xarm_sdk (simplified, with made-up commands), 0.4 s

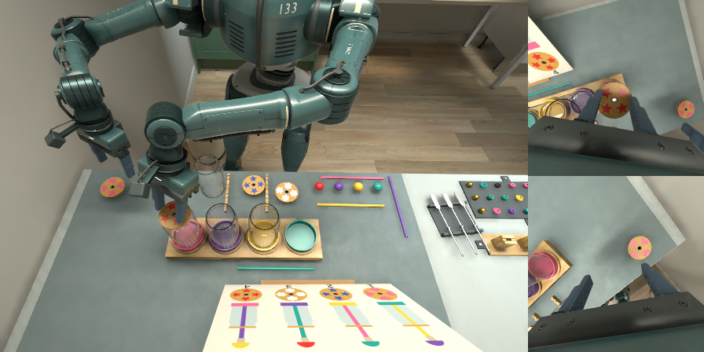R 483 -291 165, 17 -4 -98, -26 -97 0, 86. L 581 -85 205, 33 -10 -94, -28 -96 0, 48. Base. Camera 770 156 726, -52 -11 -84, -24 97 2
right.set_servo_cartesian([483.1, -290.9, 164.6, -179.8, -10.1, -15.0])
right.set_gripper_position(668)
left.set_servo_cartesian([581.2, -85.5, 204.5, -179.9, -20.0, -16.5])
left.set_gripper_position(368)
base.move(0.0, 0.0, 0.0)

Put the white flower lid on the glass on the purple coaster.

right.set_servo_cartesian([483.0, -290.7, 164.4, -179.8, -10.1, -15.0])
left.set_servo_cartesian([577.0, -80.5, 220.5, -180.0, -19.8, -16.7])
